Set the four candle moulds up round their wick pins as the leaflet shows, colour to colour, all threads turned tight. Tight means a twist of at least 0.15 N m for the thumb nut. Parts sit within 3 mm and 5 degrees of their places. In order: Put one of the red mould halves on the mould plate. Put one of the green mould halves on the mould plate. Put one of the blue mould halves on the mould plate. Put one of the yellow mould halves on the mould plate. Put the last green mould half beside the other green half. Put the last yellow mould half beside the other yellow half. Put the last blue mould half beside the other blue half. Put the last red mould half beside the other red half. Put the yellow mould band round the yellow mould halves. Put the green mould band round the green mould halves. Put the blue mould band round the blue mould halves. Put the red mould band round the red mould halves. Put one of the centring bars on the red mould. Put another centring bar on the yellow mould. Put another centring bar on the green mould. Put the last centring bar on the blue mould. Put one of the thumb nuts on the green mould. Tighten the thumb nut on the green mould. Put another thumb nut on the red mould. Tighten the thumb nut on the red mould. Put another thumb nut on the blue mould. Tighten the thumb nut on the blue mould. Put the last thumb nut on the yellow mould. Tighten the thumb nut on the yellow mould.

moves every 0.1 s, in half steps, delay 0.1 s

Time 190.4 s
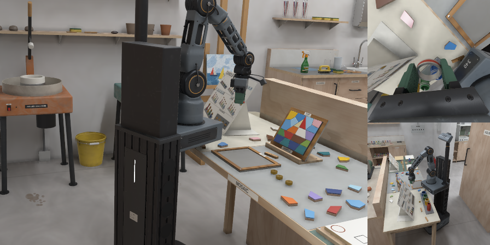C515 R568591704500600499475499403047e516486667

R419502593502506501500
R418502594502506501500
R421502594
R419506593501504503500
R419508593501506503500
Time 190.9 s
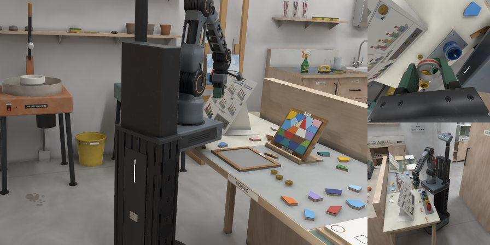C515 R546591730501600500470500405047e515487673

R417510592502506501500
R416510589502504501500
R414512588502504501500
R414518588500504500500
R413522587
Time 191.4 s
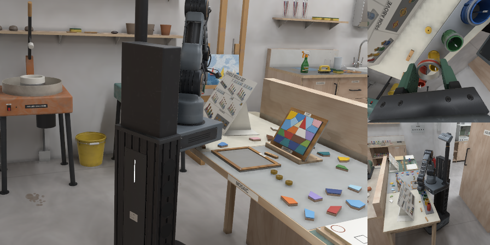C515 R525593752500600500466500406047e513491689

R413526583501502503500
R420536573
R433542557502500501500
R458544536
R479540518
